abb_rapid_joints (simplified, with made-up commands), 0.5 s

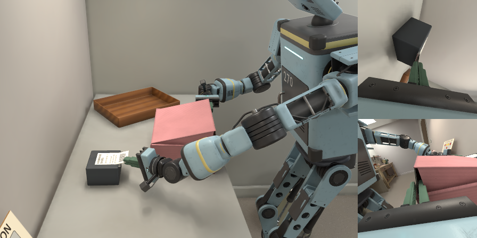R joints 16 42 -18 96 -49 71 -90, 373 -185 133, 3 100 -1, 100 -3 -4, 9. L joints 86 24 -125 52 -91 -30 112, 708 160 86, 79 -57 -20, 25 1 97, 0. Torso joints 501. Base. Camera 606 1121 713, -7 -90 -43, -100 6 4
T_ROB_R: MoveAbsJ [16.3,41.6,-17.9,96.3,-48.7,70.5,-90.3], v10, fine, tool0;
T_ROB_R: g_MoveTo 8.8;
T_ROB_L: MoveAbsJ [86.2,23.5,-124.8,52.0,-91.5,-30.2,111.6], v10, fine, tool0;
T_ROB_L: g_MoveTo 0.1;
Set_torso [500.5];
Set_base [0.0,0.0,0.0];

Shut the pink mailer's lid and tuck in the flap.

T_ROB_R: MoveAbsJ [15.4,47.5,-13.8,95.0,-45.8,74.2,-89.7], v150, fine, tool0;
T_ROB_R: g_MoveTo 9.4;
T_ROB_L: MoveAbsJ [86.2,23.7,-124.7,52.1,-91.3,-30.2,111.4], v10, fine, tool0;
T_ROB_L: g_MoveTo 0.0;
Set_base [-0.1,0.0,0.0];
